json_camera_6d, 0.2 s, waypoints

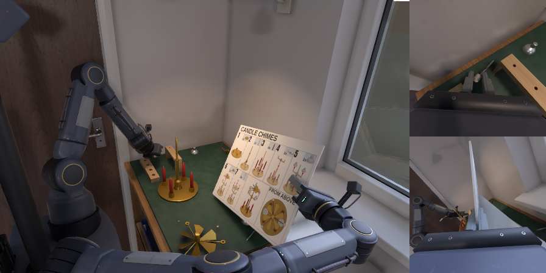R 253 122 764, -27 -44 86, 83 34 44, 3. L -240 88 1339, 14 34 93, 98 11 -19, 19. Base. Camera 717, 2 -90 -44
{"right": {"position": [0.253, 0.122, 0.764], "rotation": [0.486, -0.832, -0.268, 0.830, 0.344, 0.438], "gripper": 0.003}, "left": {"position": [-0.240, 0.088, 1.339], "rotation": [0.163, -0.935, 0.313, 0.976, 0.108, -0.187], "gripper": 0.019}, "base": [0.000, 0.000, 0.000]}

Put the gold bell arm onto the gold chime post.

{"right": {"position": [0.253, 0.122, 0.764], "rotation": [0.488, -0.827, -0.277, 0.826, 0.336, 0.452], "gripper": 0.000}, "left": {"position": [-0.240, 0.096, 1.342], "rotation": [0.163, -0.935, 0.314, 0.976, 0.108, -0.187], "gripper": 0.009}, "base": [0.001, 0.001, 0.000]}
